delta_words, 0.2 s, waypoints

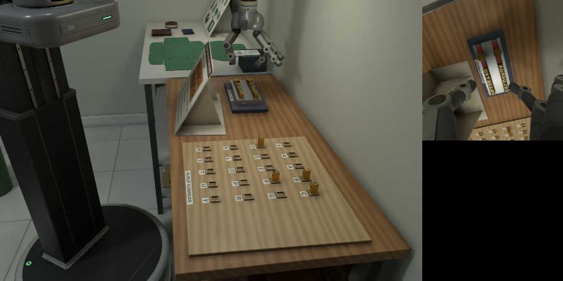R 125 396 1196, 0 100 0, 97 0 -24, 69, tips 0 -47 176, 30 124 158, 0 45 178, -30 121 161. Base. Camera 1372, 0 53 85, 100 0 0

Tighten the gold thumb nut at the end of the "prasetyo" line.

R right 6 near 16 tipaway 0 open 1t500499500i500501499m500501500r500505496 B500500500
